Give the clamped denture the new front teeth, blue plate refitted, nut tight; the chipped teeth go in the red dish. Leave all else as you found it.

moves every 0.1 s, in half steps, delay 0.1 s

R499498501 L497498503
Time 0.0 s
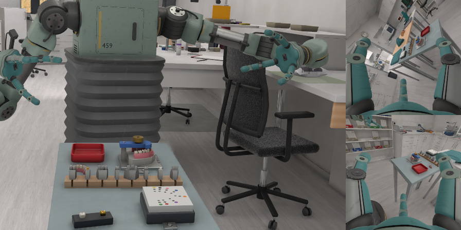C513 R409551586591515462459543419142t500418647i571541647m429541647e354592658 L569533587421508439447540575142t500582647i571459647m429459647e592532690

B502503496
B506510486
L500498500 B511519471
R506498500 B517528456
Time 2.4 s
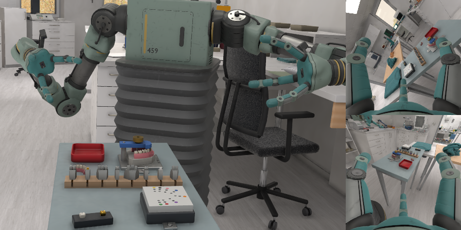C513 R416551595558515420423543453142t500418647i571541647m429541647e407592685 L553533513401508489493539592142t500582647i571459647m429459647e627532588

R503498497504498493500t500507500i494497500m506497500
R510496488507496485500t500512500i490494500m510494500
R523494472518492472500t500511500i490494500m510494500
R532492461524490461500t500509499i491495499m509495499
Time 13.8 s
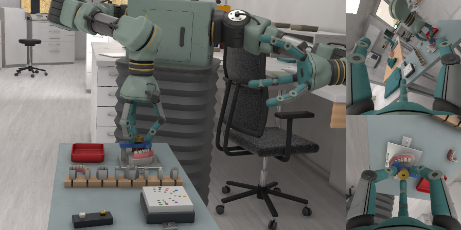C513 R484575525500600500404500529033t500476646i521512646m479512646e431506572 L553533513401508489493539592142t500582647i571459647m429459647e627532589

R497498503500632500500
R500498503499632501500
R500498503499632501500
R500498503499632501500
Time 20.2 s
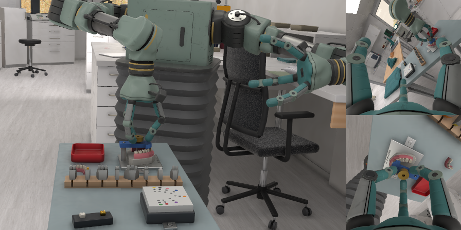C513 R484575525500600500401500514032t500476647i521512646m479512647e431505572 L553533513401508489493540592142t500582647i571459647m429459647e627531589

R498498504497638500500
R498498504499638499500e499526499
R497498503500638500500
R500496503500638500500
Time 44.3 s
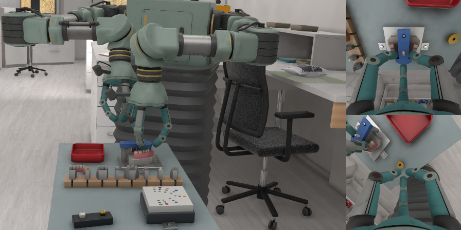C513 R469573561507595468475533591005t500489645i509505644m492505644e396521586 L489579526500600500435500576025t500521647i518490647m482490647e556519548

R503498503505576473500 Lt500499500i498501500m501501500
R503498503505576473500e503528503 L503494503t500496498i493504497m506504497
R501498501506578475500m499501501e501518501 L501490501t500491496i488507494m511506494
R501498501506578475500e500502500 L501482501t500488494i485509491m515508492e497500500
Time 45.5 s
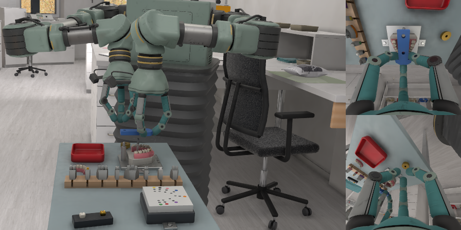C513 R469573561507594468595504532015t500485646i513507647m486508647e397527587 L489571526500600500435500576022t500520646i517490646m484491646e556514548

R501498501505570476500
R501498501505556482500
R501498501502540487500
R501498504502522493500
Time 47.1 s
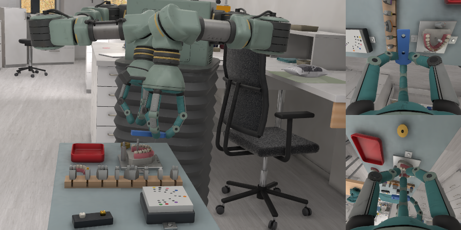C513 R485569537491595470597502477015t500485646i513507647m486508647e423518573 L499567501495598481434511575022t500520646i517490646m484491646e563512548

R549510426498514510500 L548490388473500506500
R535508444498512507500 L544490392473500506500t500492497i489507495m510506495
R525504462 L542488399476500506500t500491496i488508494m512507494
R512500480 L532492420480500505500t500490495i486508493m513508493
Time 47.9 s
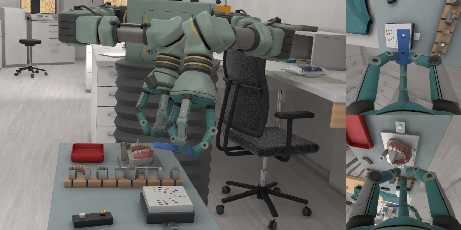C513 R493572524484594471595506470015t500485646i513507647m486508647e438515570 L510565473490591461433523571022t500520646i517491646m484491646e564515548

L498496504
Lt500492497
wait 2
L497496506
R496498504 L496496507
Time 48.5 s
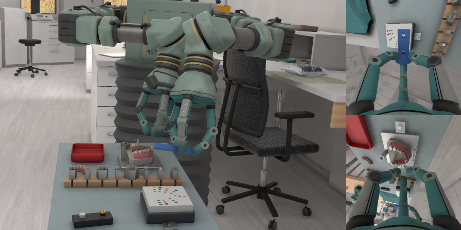C513 R493572524485594471595506470015t500485646i513507647m486508647e438515570 L510565473490591460433523571022t500520647i517491647m484491646e564515548

hold
hold
hold
R498504504
R498512504
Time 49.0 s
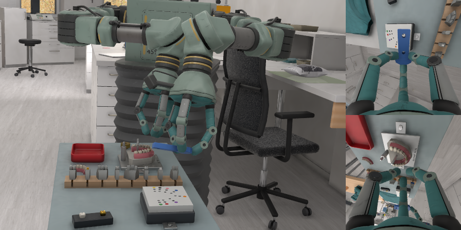C513 R493572525485594471595506470015t500485646i513507647m486508647e437515571 L510565473490591460433523571022t500520647i517491647m484491646e564515548

R498526504
R498536504501502501500
R498540504
R500534503
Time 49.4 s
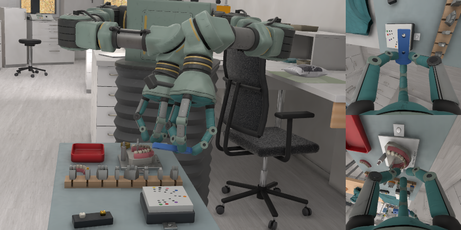C513 R492578525484594471595507469015t500485646i513507647m486508647e438519571 L510565473490591460433523571022t500520647i517491647m484491646e564515548

R500524503
R499514501
R497506503
hold
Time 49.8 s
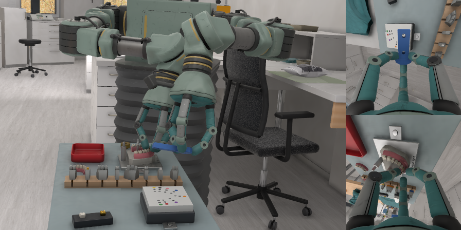C513 R493581525484594471595507469014t500485646i512507646m486508647e438522571 L510565473490591460433523571022t500520647i517491647m484491646e564515548

hold
Rt500505500i497498501m505497500
Lt500492496i490505495m508506496
Rt500505500i497498501
Rt500500499i501500500m505497500
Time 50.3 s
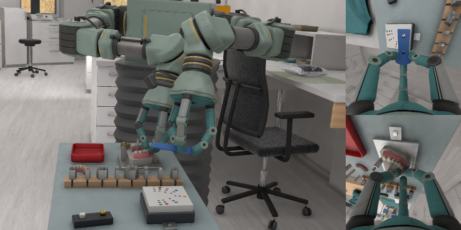C513 R493582525484594471595507469007t500488647i509506647m490506647e438522571 L510565473490591460433523571022t500520646i517491647m484491646e564515548

Rm505497500
Rm505497500
Rt500503499i497497499m503498498
Rt500507498i492495497m506496495
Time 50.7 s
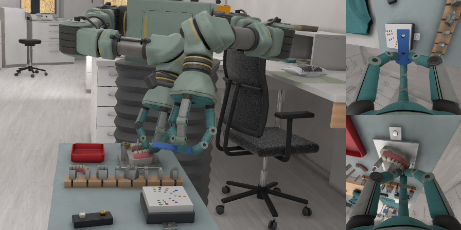C513 R492582525484594471595507469005t500487646i510506646m494504648e438522571 L510565473490591461433523571022t500520646i517491646m483491646e564515548

R498496504
R498494504i493495496
R497486503
R497476503
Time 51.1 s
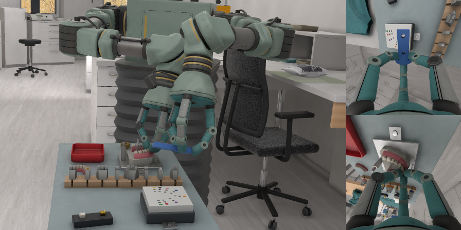C513 R493581525484594471595507469002t500489646i507506646m494504646e438522571 L510565473490591461433523571022t500520646i517491646m483491646e564515548

R497464503
R497454503
R499454501
R500462503m505497497
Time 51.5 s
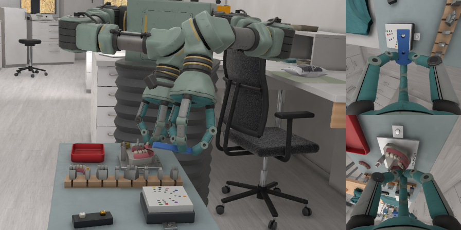C513 R492576525484594471595507469001t500489646i507505646m494503646e438517571 L510565473490591460433523571022t500520646i517491646m483491646e564515548

R500476503 Li491506496m509505496
R498486504
hold
hold
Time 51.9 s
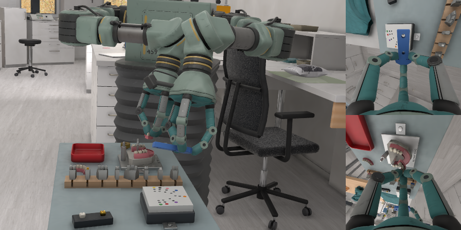C513 R493572525484594471595507469001t500489646i507505646m494504646e438515570 L510565473490591460433523571022t500520646i517491647m484491646e564515548

hold
R487490504500498497500
R473480506502498496500
R445468511504494493500
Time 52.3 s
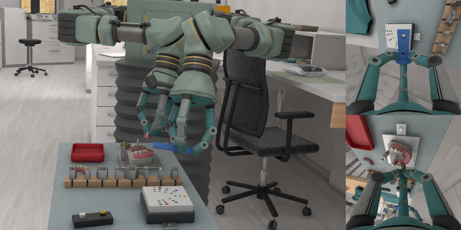C513 R490570525485595472595506470001t500489646i507505646m494504646e435515571 L510565473490591461433523571022t500520646i517491647m484491646e564515548

R420464515509492489500
R399470519512490486500
R389482520513490485500
R392502520513490485500
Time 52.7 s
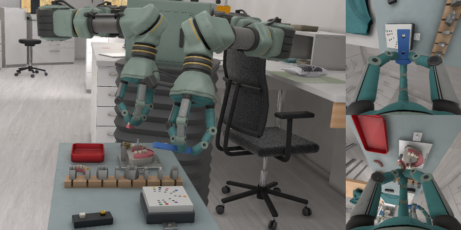C513 R473566528495597478597500476001t500489646i507505646m494504646e418513575 L510565473490591460433523571022t500520646i517491647m484491646e564515548

R399516519512492486500
R416536516509492489500 L500496503
R430544514507494490500
R452544510504496493500
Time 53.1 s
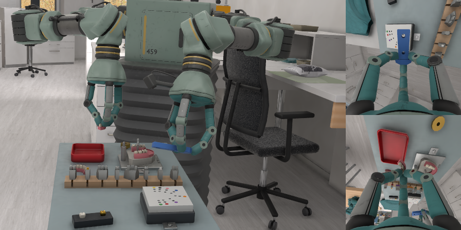C513 R460571530502598482598494480001t500489646i507505646m494504646e402519582 L510565473490591460433523571022t500520646i517491647m484491646e564515548

R466532508504498496500
R483518505
hold
hold
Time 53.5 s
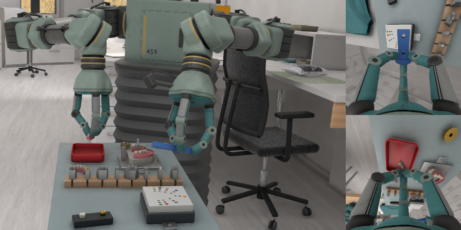C513 R455576531504599484598493481001t500489646i507505646m494504646e398522585 L510565473490591460433523571022t500520646i517491647m484491646e564515548

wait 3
R501496501
R504496502
hold
R503496503499500499500
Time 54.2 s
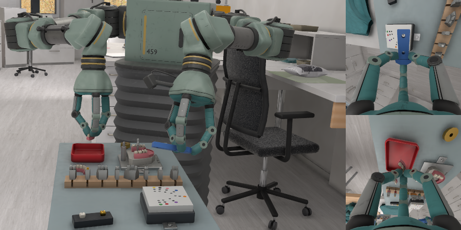C513 R456576531504599484598493481001t500489646i507505646m494504646e399522584 L510565473490591460433523571022t500520646i517491647m484491646e564515548

hold
hold
hold
R494504506
R490512510
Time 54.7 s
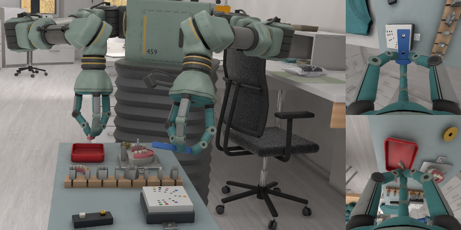C513 R456576531505599484598492481001t500489646i507505646m494504646e398523585 L510565473490591460433523571022t500520646i517491647m484491646e564515548

R484524515
R481534521
R483542519
R487544515
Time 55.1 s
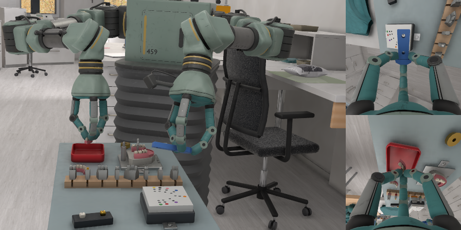C513 R453580533505599484598492481001t500489646i507505646m494504646e395527587 L510565473490591460433523571022t500520646i517491647m484491646e564515548

R494540508
R497530506t500504498i496497498m504498498
R500518503t500501499i499499499m501499499
R499508501t500499500i501500500m499500500
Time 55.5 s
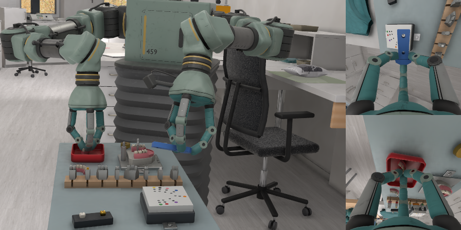C513 R452587534505599484598492481002t500489646i507505646m494504646e395530589 L510565473490591460433523571022t500520646i517491647m484491646e564515548

Rt500498500i502501500m498501500
R500504503t500497500i503502500m497502500
Rt500496500i504502500m495503501
R501500501t500495500i504502500m492504501
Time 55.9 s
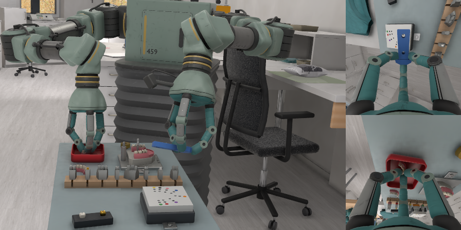C513 R452588534504599484598492481007t500486646i509506646m493505646e395531589 L510565473490591460433523571022t500520646i517491647m484491646e564515548

R501488501t500495500i504502501
R501476501500498500500
R503460494500492500500t500500501
R503450483499482499500t500502500 L501496504
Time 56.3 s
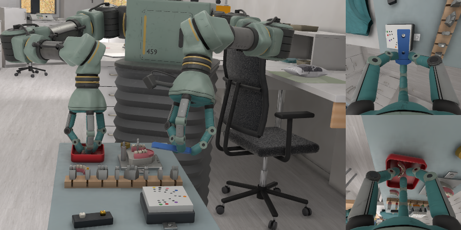C513 R452586534505599484598492481018t500481646i513508647m486508646e395529588 L510565473490591460433523571022t500520646i517491647m484491646e564515548

R508450459496462496500
R510458438492444494500
R512472420487430493500
R513484413485422493500
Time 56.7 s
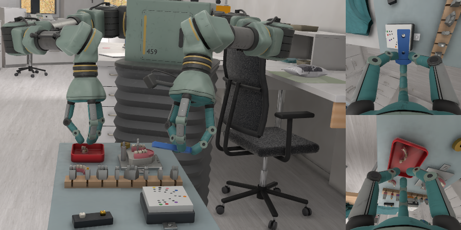C513 R453579526511598483599490506017t500483646i514508647m485508646e398524585 L510565473490591460433523571022t500520646i517491647m484491646e564515548

R513496413482422492500
R515502417480426494500
R512506434482440495500
R508504454484458498500
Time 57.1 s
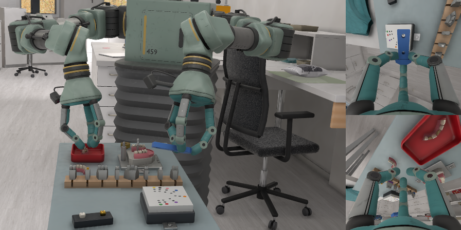C513 R456578510524595482586488550017t500483646i514508647m485508646e405524581 L510565473490591460433523571022t500520646i517491647m484491646e564515548

R503502477490476498500
hold
R499498501
hold
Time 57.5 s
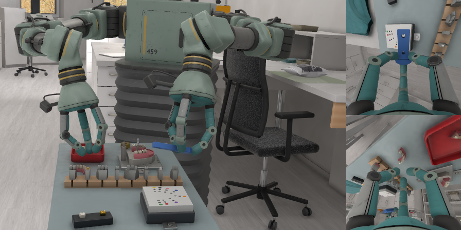C513 R457579506528594481577490563017t500483646i514508647m485508646e407525580 L510565473490591460433523571022t500520646i517491647m484491646e564515548

Lt500493497i490507495
R500498503i500499500
R500502503t500503499i495497498m504497498
R498510504t500501500i500499500m501499500
R497520503500502500500t500502499i496498498m504498498
R494530503t500499501i501501501m499501501
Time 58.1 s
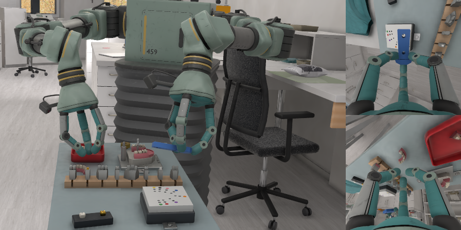C513 R457581506528594480577490563013t500485646i512507646m487507646e407526580 L510565473490591460433523571022t500520646i517491647m484491646e564515548

R494532503t500500501i501501501
R496532504500502500500i502501501m499501501
R498526504
R498522504
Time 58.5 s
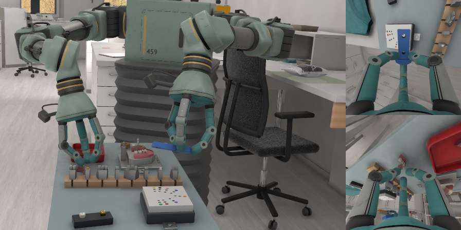C513 R456587506528594480578490562014t500485647i513507647m487508646e407529581 L510565473490591460433523571022t500520646i517491647m484491646e564515548

R500514503
R500508503
hold
hold
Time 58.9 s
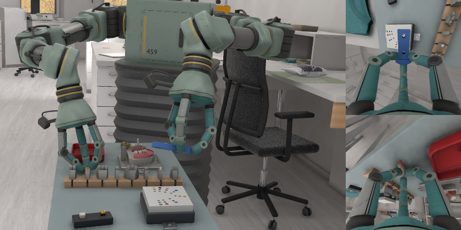C513 R456589506528594480578490561014t500485647i512507646m487508646e408531581 L510565473490591460433523571022t500520646i517491647m484491646e564515548

R500500503t500506500i497498501m504498501
hold
Rt500506500i497498501m504497500
Rt500500499i501500500m506496499
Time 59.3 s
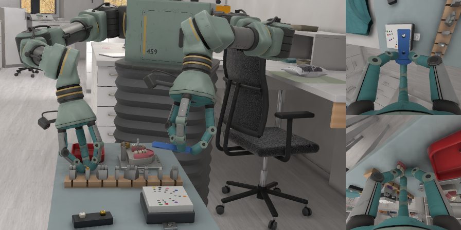C513 R456589506527594480578490561008t500489648i510507647m489507648e408531581 L510565473490591460433523571022t500520646i517491647m484491646e564515548

Rt500504498i497497498m505497497
Rt500508496i493495495m508495495
R500498503m506496496
R501494504t500507497m504496497
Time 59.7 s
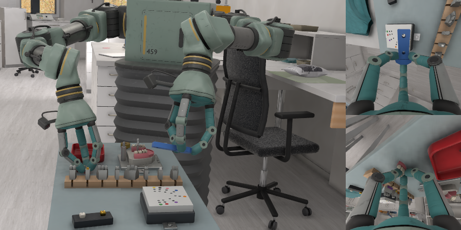C513 R456589505527594480578490562005t500489647i509507646m493506646e408531581 L510565473490591460433523571022t500520646i517491647m484491646e564515548

R501486504i494494496
R501476504t500504498i497494498m501496499
R500466503t500504498i499495499
R500456503i498497499
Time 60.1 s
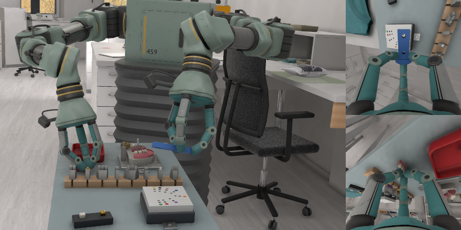C513 R456587506527594480578490562003t500490647i507506645m493505646e407529581 L510565473490591460433523571022t500520646i517491647m484491646e564515548

R500454503
R500460503
R500474503
hold
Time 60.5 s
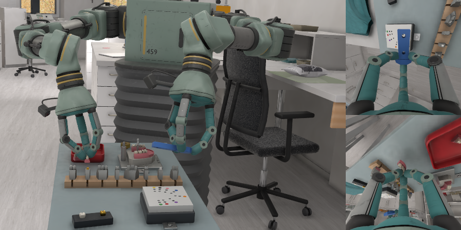C513 R456580506527594480578490561003t500490647i507506645m493505646e407525580 L510565473490591460433523571022t500520646i517491647m484491646e564515548

R501494504
hold
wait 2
R504484504500504500500
R510468507500508500500
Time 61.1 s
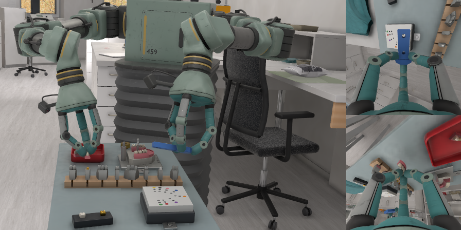C513 R456579506527594480579490561003t500490647i507506645m493505646e407525580 L510565473490591460433523571022t500520646i517491647m484491646e564515548

R521442513501514501500i498496498m500497499
R529424519503520503500
R545418527506528503500
R559428533507538504500
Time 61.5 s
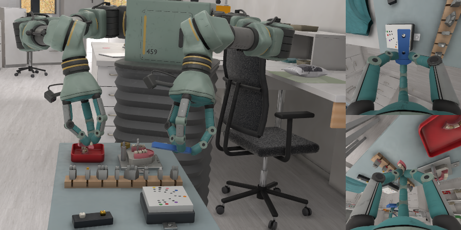C513 R460570507525595479584490554003t500490647i507506645m492505646e407518579 L510565473490591460433523571022t500520646i517491647m484491646e564515548

R575450541507550504500
R588472546507558504500
R596490552506566503500t500506498i497495498m501497499
R598498551504568504500t500506497i496494497m502496498
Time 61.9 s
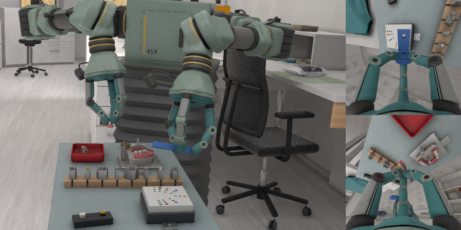C513 R475562515514596477597491521003t500490647i507505645m492505646e414513576 L510565473490591460433523571022t500520646i517491647m484491646e564515548

R591512549501564504500
R580526543500556503500
R563546534499544501500
R547556527499534499500t500504498i498496498m500498499
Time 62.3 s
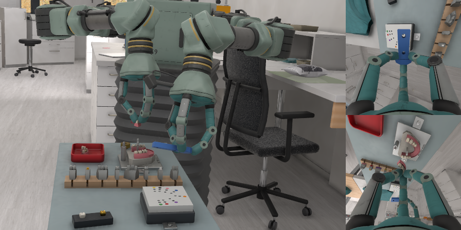C513 R488565522503597474599493489002t500490647i506505645m492504646e426514572 L510565473490591460433523571022t500520646i517491647m484491646e564515548

R529558519499522499500
R515552513500514500500t500505498
R504538507
R498524504
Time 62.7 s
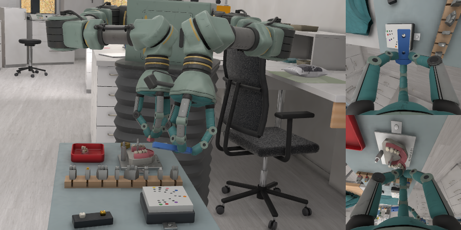C513 R493575525500596474597494475003t500489647i506505645m492504646e431521572 L510565473490591461433523571022t500520646i517491647m484491646e564515548

R497512503
hold
hold
hold
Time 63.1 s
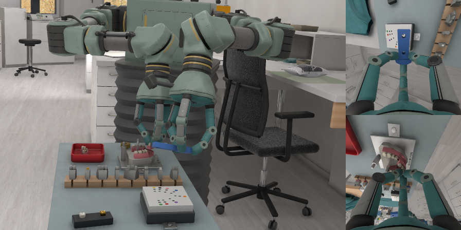C513 R493578525499596474597494475003t500490647i506505645m492504646e430522572 L510565473490591460433523571022t500520646i517491647m484491646e564515548

hold
hold
Li490506495m508506496
R497496503
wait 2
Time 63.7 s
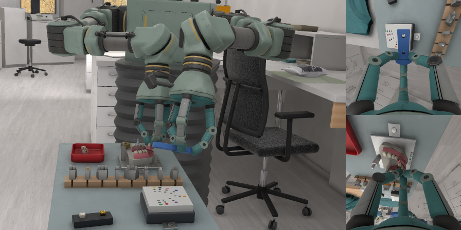C513 R493578525500596474597494475003t500490647i506505645m492504646e430522572 L510565473490591460433523571022t500520646i517491646m483491646e564515548

R498498504
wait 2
R500500503501500499500
R500504503503502497500
R500508503
R500510503
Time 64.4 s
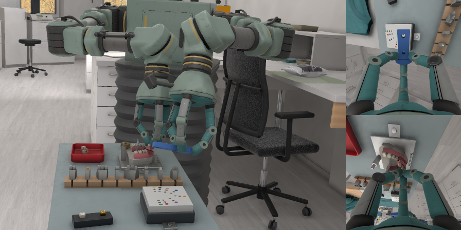C513 R493579525500597475596493474003t500490647i506505645m492504646e430523572 L510565473490591460433523571022t500520646i517491646m483491646e564515548

R497508503
R497506503
R494504503
hold
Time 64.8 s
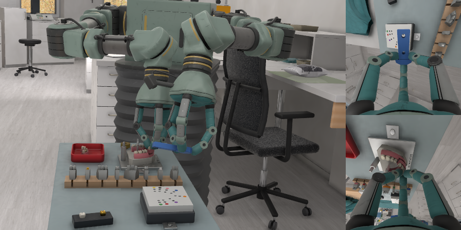C513 R493580525500597475596493474003t500490647i506505645m492504646e430524572 L510565473490591460433523571022t500520646i517491646m483491646e564515548

R494500503
R494498503
R496500501500500497500
R496500501500500494500
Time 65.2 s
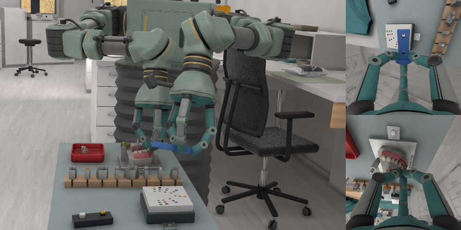C513 R492581525500597475596493474003t500490647i506505645m492504646e429525572 L510565473490591460433523571022t500520646i517491646m483491646e564515548

R496502501502500493500
R497502503t500504498i499497499m501499500
R497502503500500497500t500501500i500499500
Rt500499500i501500500m499500500
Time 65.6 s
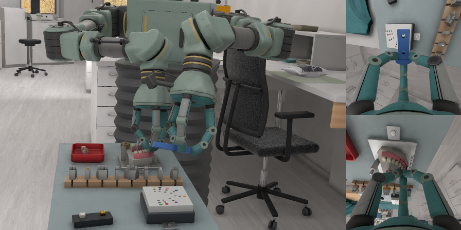C513 R492581525504597476596490474003t500490647i506505645m492505646e428526573 L510565473490591460433523571022t500520646i517491646m483491646e564515548

Rt500498500i502501500m498501500
Rt500496500i503501500m496502500
Rt500496500i504502500
Ri503501500
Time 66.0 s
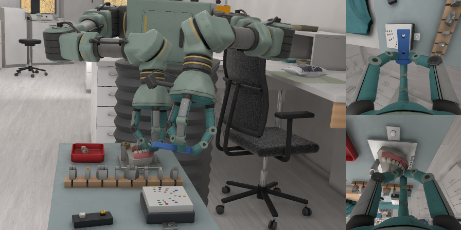C513 R492582525504597476596490474009t500487647i509507645m489506646e428527573 L510565473490591460433523571022t500520646i517491646m483491646e564515548

R500494503t500497500i501500500m499500500
R499488501
R499478501
R497468503t500498500
